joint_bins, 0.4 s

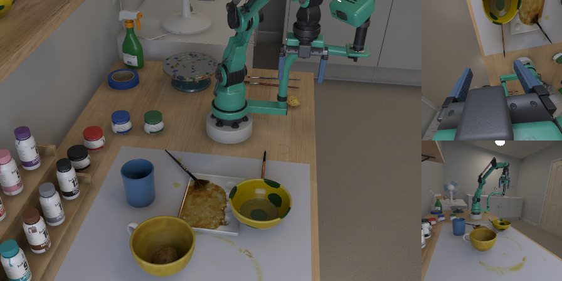R joints -37 19 47 0 90 37, 250 186 350, 0 0 -100, 0 -100 0, 76. Camera 1190 134 865, -79 -13 -60, -16 99 0

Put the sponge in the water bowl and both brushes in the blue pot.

129 118 145 129 134 127 121
